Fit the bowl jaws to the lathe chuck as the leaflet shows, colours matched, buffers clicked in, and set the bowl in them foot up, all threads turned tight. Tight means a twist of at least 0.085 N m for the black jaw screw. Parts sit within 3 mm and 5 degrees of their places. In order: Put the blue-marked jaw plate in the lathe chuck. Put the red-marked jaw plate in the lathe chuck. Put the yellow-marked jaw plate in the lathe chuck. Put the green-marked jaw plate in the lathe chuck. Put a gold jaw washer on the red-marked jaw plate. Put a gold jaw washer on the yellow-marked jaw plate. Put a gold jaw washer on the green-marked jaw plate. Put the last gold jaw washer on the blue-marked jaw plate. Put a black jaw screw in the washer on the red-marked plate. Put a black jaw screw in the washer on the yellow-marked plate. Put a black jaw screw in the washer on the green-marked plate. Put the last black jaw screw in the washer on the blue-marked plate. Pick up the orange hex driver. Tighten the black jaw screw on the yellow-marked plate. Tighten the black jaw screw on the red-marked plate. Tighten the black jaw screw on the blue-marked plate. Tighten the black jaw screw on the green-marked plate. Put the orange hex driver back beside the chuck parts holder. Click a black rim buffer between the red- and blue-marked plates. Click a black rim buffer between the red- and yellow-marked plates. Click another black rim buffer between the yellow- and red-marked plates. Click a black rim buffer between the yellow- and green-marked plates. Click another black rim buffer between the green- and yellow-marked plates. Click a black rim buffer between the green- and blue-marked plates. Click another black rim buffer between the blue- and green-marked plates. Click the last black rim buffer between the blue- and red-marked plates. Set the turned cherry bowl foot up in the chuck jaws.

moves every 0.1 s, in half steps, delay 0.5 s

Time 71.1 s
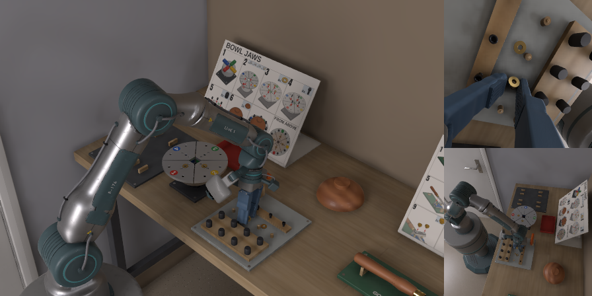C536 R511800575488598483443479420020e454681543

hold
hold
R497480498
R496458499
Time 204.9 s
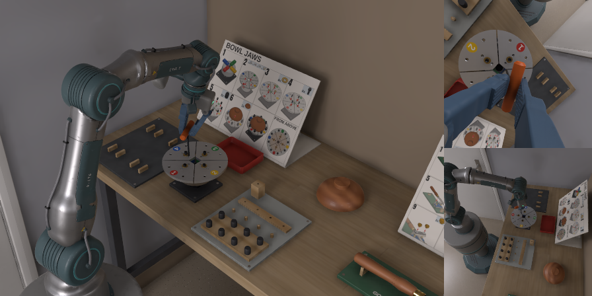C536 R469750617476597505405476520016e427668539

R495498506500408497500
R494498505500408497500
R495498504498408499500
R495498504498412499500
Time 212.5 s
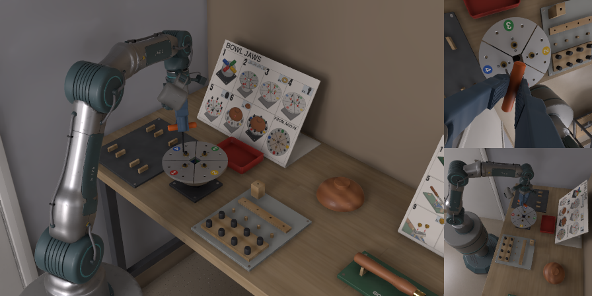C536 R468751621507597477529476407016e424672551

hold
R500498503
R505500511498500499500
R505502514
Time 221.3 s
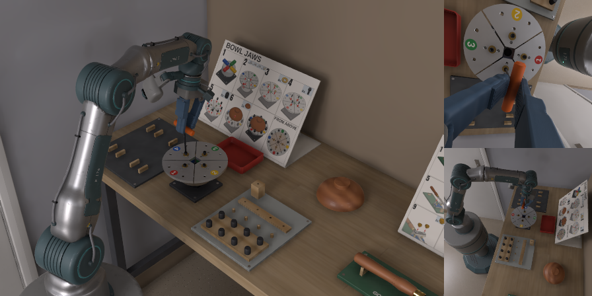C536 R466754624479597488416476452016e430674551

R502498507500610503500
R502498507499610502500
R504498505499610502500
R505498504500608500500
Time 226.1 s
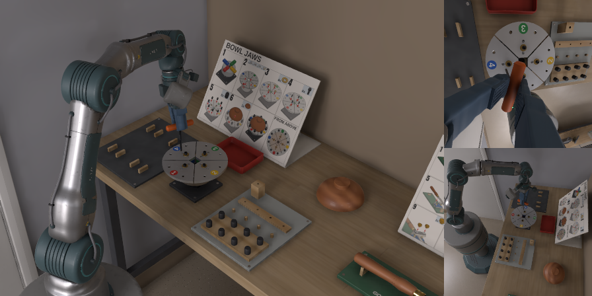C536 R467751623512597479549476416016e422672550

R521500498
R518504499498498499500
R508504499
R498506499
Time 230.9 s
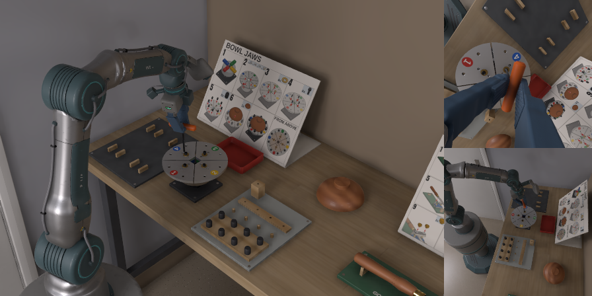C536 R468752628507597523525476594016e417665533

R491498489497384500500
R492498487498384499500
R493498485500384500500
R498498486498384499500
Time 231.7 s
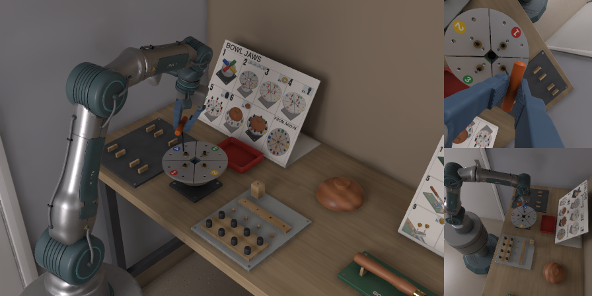C536 R464752625476597501403476502016e428671546

R506498495498384499500
R507496498500384497500
R506496499500384497500
R504496501500396497500
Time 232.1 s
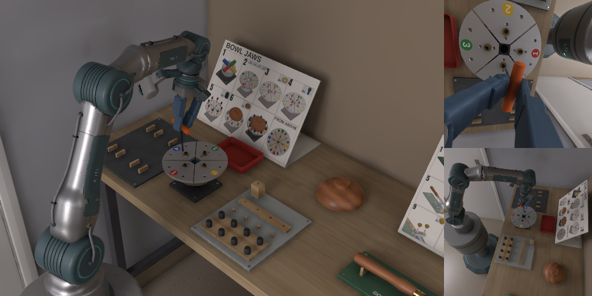C536 R464752623483597483435476428016e429674552

R503496502500416497500
R502496501501446498500
R498496499500476500500
hold
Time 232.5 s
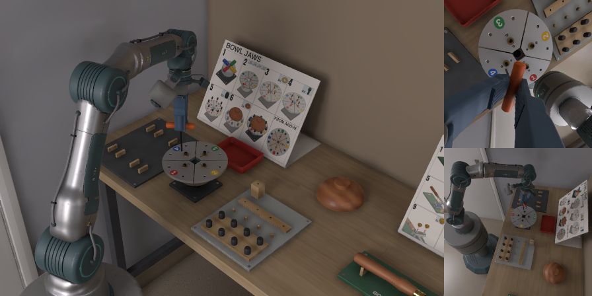C536 R466752623502597476512476404016e425673553

hold
R511500498501502498500
R522502496500502497500
R517504497
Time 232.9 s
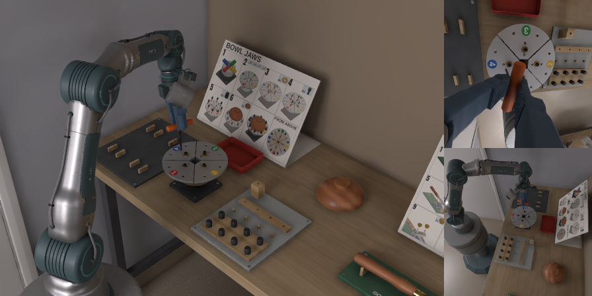C536 R467752623512597479551476418016e422672551

R506506499
R498506499
R497506498501506498500
R495504496501528498500
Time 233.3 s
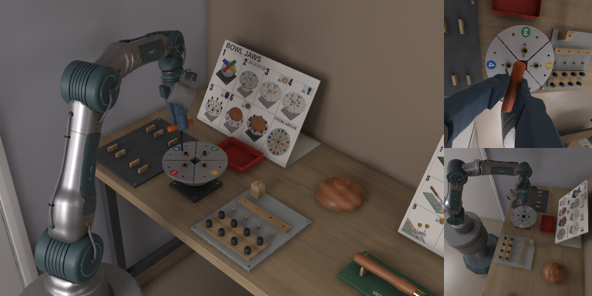C536 R469752623513597479551475417016e423672551

R494500495500554500500
R492500494500582500500
R489500495502600501500
R488500496502608501500
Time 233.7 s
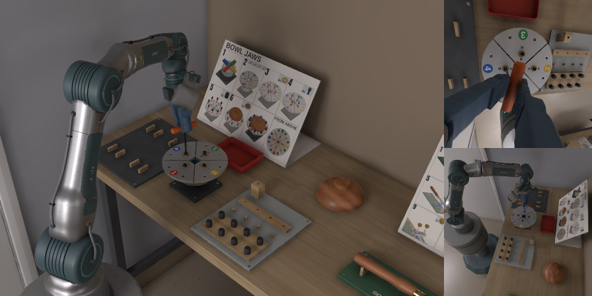C536 R470754623513597478550475417016e423673552

R488500499502610501500
R488500499500610500500
R489500502501612498500
R490500503501612498500
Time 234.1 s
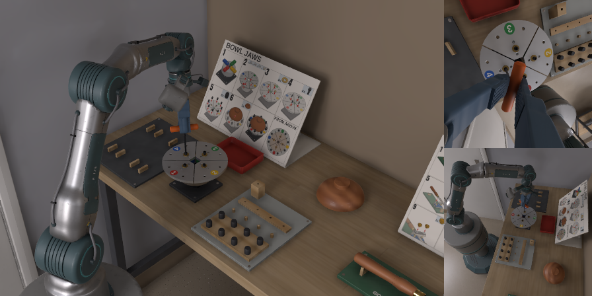C536 R469754623500597475498475403016e427675555

R492500504500610500500
R494498505500610500500
R495498506498610499500
R497498508498610499500
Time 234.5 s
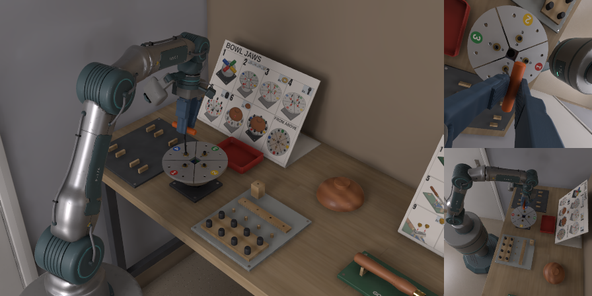C536 R467754623482597484428475435016e430675553

R500498507499610502500
R501498506499612502500
R504498505500612500500
R505498504500610500500
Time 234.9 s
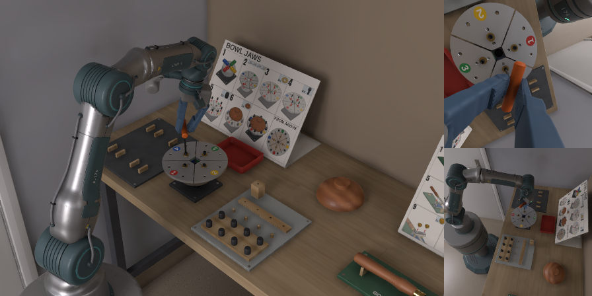C536 R466754625476597502403476508016e429672546

R506498502499610502500
R507498500499610502500
R506498499499610502500
R505498496499610502500
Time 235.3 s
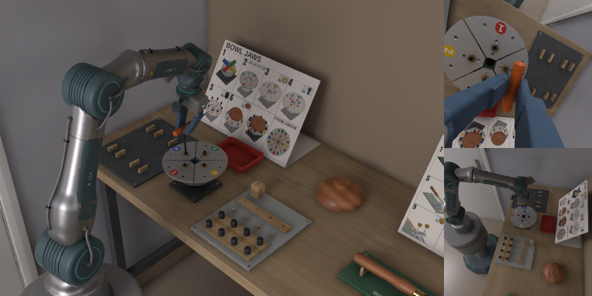C536 R466754627485597519440476576016e424668539

R506498495500610503500
R505498494502610501500
R503498492502610501500
R504498491500610503500
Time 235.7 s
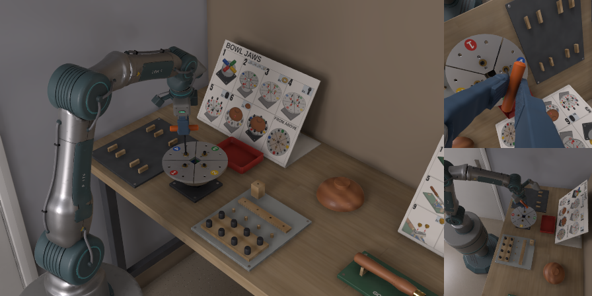C536 R469754628504597524514476596016e419666534

R503498490502608504500
R500498490502594501500
R499498492502572501500
R496498495502542501500
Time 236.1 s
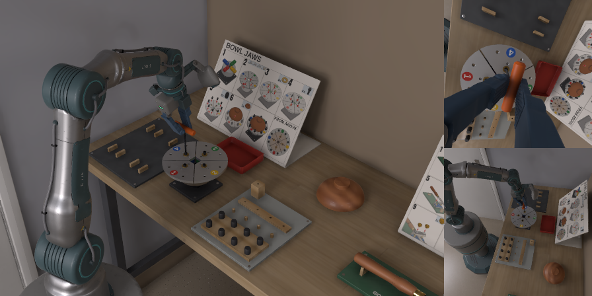C536 R470754627521597514580475555016e417666536

R497498498
hold
hold
R497498500500488500500
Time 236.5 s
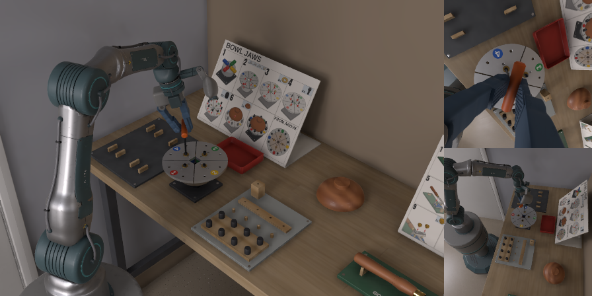C536 R471754626524597500597476499016e418667541

R496496502500476500500
R497490500502478501500
R498482499502488501500
R498480499502478501500
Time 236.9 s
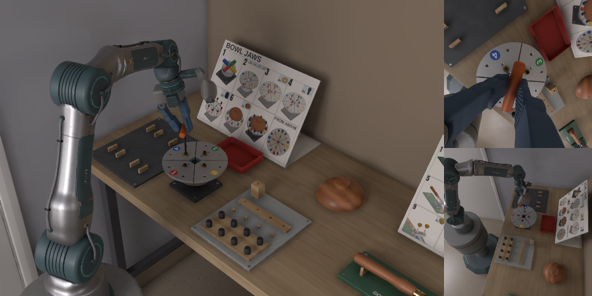C536 R471754626524597497596476489016e419668543

R500486497501460498500
R502492494501438498500
R502492494501422498500
R504492495500414500500
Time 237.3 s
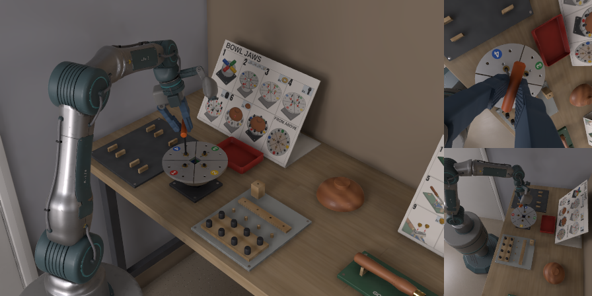C536 R471754626524597500597476501016e418668541

R505494496500410500500
R505496496501408498500
R505496494501408498500
R505494494501410498500
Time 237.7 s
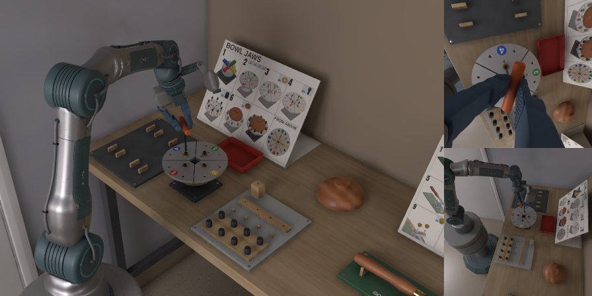C536 R472751626522597509591476534016e417666537

R505494496500410500500
R505496496498408499500
R504498495498408499500
R504496495500410500500
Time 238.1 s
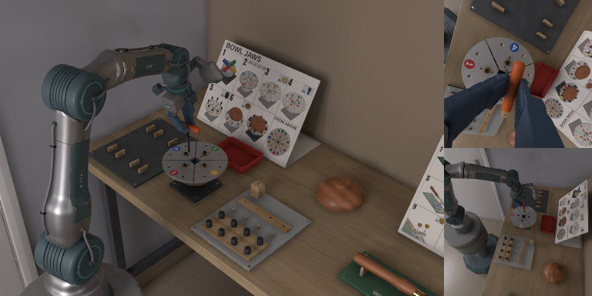C536 R473751625510597522543476587016e418665532

R505496496500410500500
R505496496500408500500
R505498496500408500500
R504498495500410500500
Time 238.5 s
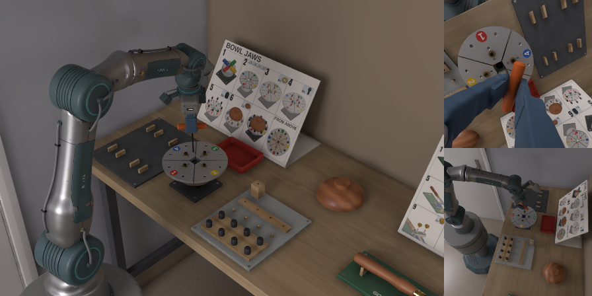C536 R474750625495597523479476595016e423666534

R504496495498410499500
R504496498498408499500
R504498498498408499500
R504498498498410499500
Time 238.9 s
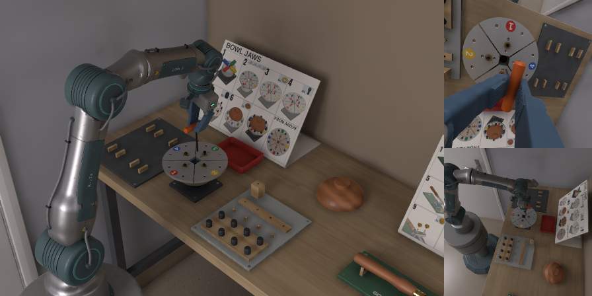C536 R476750624481597515424476561016e429670541

R504498495498410499500
R504498495498410499500
R504498498498410499500
R503498500498410499500
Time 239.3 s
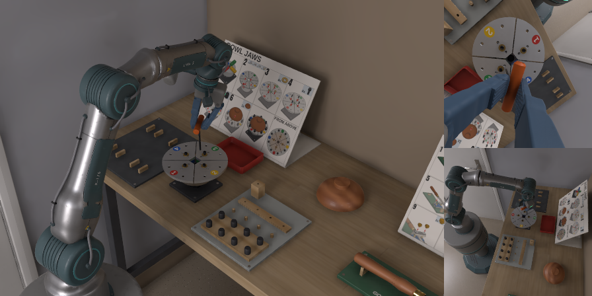C536 R477750624476597500403476500016e435674549

R504498498498410499500
R502498497498408499500
R502498497498410499500
R502498497501414498500
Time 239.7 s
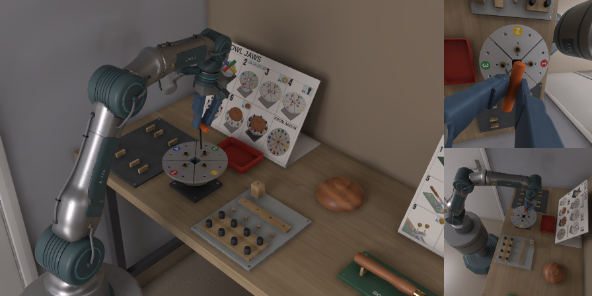C536 R479750624481597485424476440016e436678555

R502500497501422498500
R501500498500440497500
R500500500498458499500
R498500499500478500500
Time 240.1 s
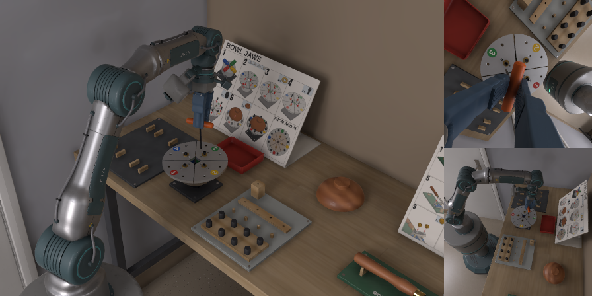C536 R480750624494597476478476406016e434678558

hold
hold
hold
R512498497498500499500
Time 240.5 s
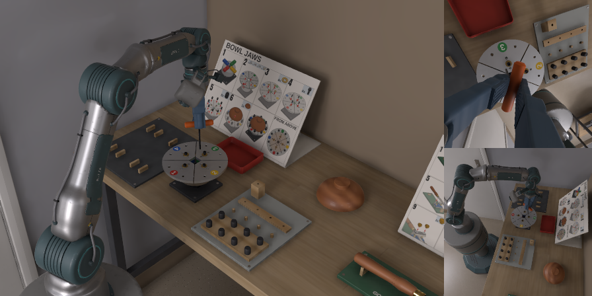C536 R481751624506597476523476406016e431677556

R522498494
R518502496
R505504496
R498506496
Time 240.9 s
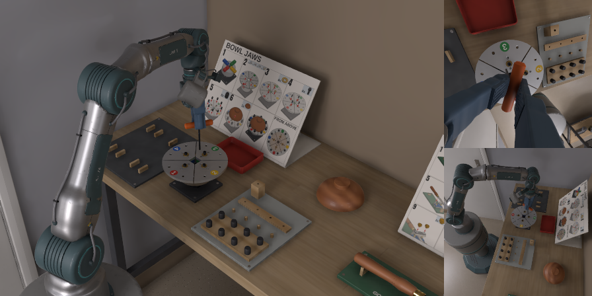C536 R480751624506597477525476406016e430676556

R497508498500504497500
R495504496500528500500
R492500497500558500500
R490498497502586501500
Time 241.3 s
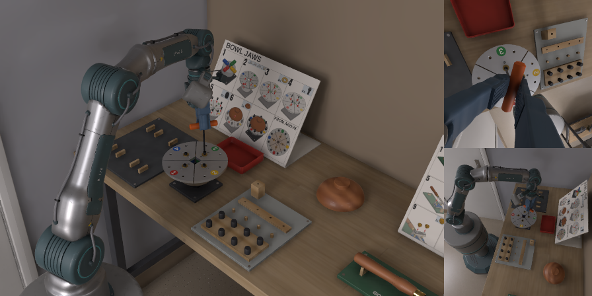C536 R484752623506597476526475407016e432677557

R487498498500604500500
R488498499502614501500
R487498501502616501500
R488498503502614501500
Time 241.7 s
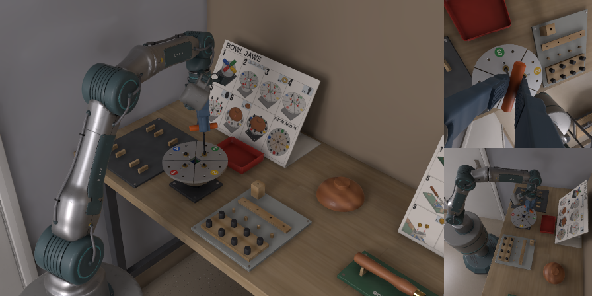C536 R483753623502597475505475403016e433678558

R489498505500614500500
R492498507500616500500
R494498508500616500500
R497498508500614500500
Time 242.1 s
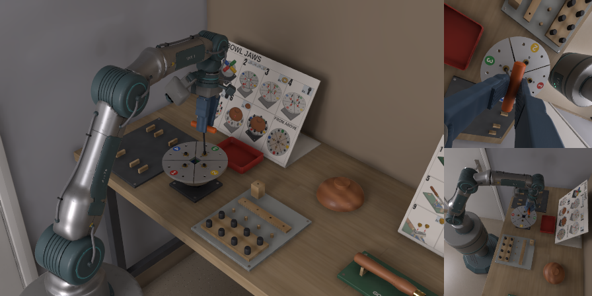C536 R481753623483597482433475430016e438680557

R500498507500614500500
R502498507500616503500
R502498507499616502500
R504498505499614502500
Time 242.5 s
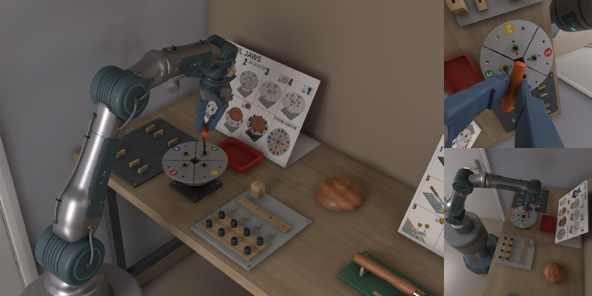C536 R480753625476597501403476504016e437676551

R505498504500614500500
R507496500500614500500
R506496499499614502500
R507496498500612503500
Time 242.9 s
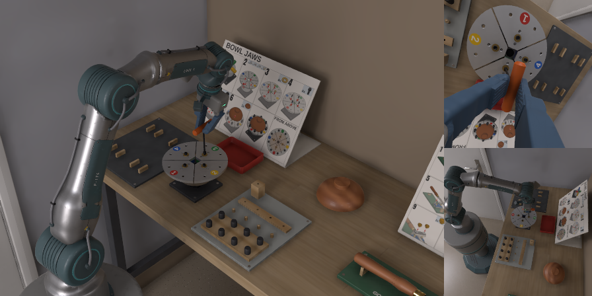C536 R481753627482597518432475569016e433672545

R506496495500610503500
R505496494500610503500
R503498492500610503500
R501498491502612501500
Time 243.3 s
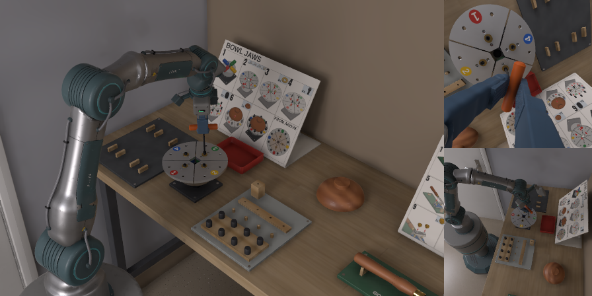C536 R483754628505597524517476596016e425668538

R500498490502612501500
R500498490500598503500
R499496492500578503500
R498492496500534500500
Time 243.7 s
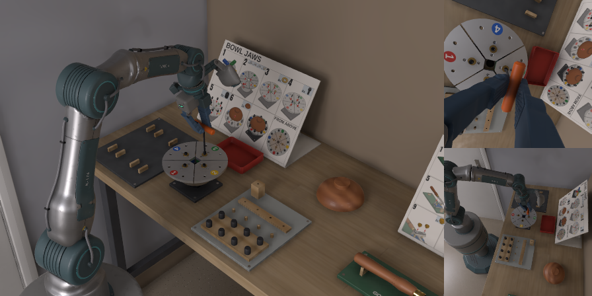C536 R485754627519597515576476561016e423668539

R496486499500488500500
R496484502500454500500
R496490502500436500500
R496494505501416498500
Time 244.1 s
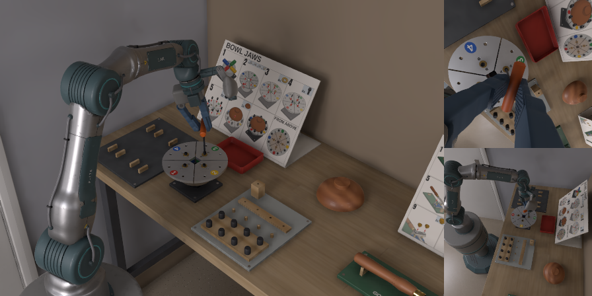C536 R486754625524597496596476486016e425670546

R495496504503398500500
R493494502503390500500
R492496501501390498500
R490496500501390498500
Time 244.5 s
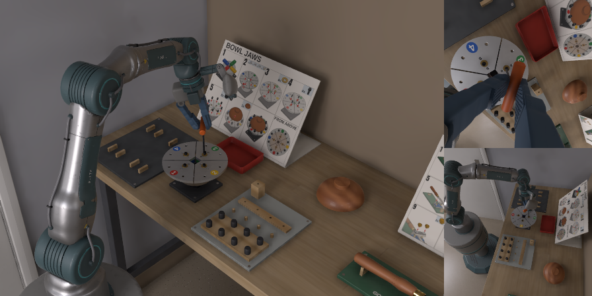C536 R485752626524597502597476511016e424669544

R488498499500388500500
R488496496500388500500
R489498495500386500500
R489496492498384499500
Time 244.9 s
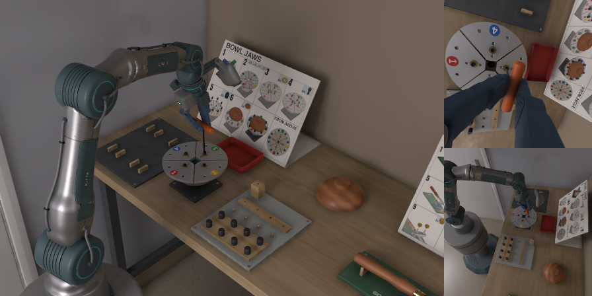C536 R484752627515597519562476575016e423667538

R487496491500384500500
R489498487500384500500
R493498485498384499500
R493498485497384500500
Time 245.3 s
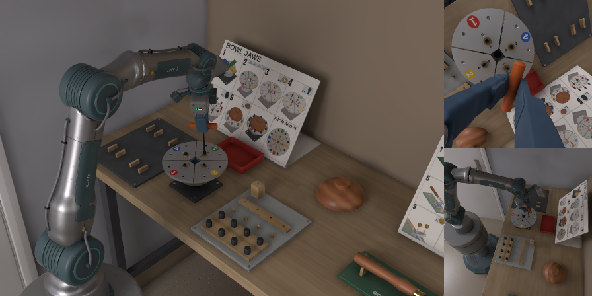C536 R482752627499597524497476597016e425668537

R495498486497384500500
R498498486498384499500
R501496486498384499500
R503496485498384499500
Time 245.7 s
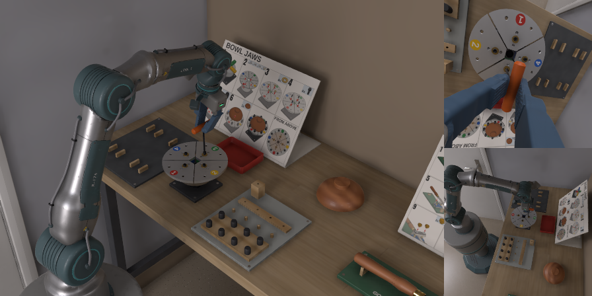C536 R481751625480597513418476552016e433672544

R505498486498384499500
R505498489498384499500
R506496492498384499500
R508496493500384497500
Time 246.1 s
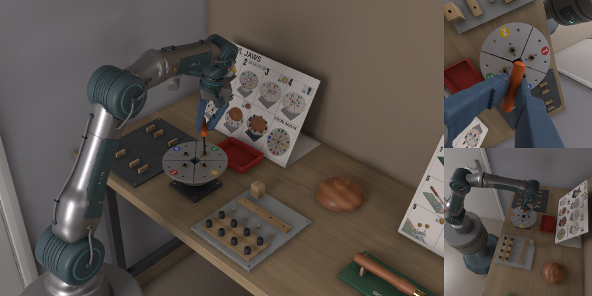C536 R481751623476597496405476482016e437675550

R509496494500384497500
R508496496500396497500
R506496499500416497500
R503496500500446497500
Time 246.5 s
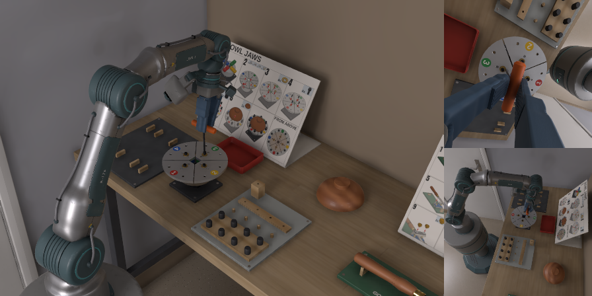C536 R482751620487597480452476416016e437678555

R500496500501476498500
R498498499500494500500
hold
hold
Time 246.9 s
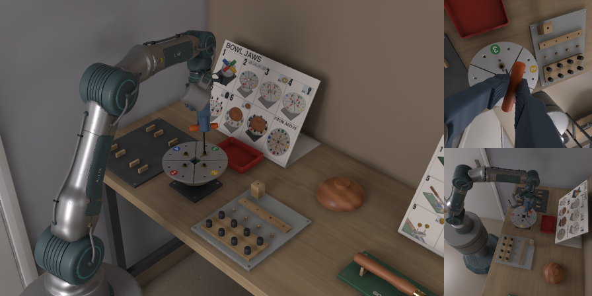C536 R484751620506597477526476407016e432676554

R496496505
R494498515498502499500
R495504516
R497506508
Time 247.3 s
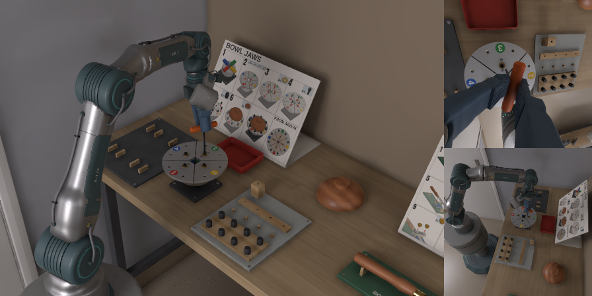C536 R485751620510597478542476413016e430675553

R498506499
R497506498
R495506496501518498500
R494506495500544500500
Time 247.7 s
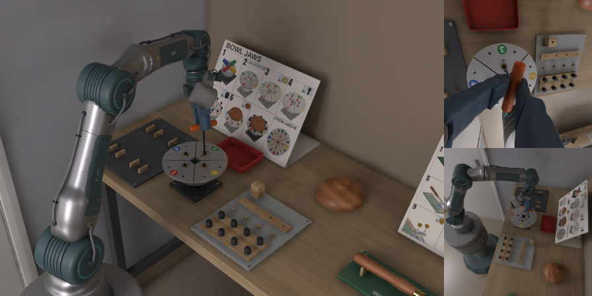C536 R484752623511597477541475412016e431676555

R492506497500572503500
R491506496500594503500
R488506496500608500500
R487506498500612500500
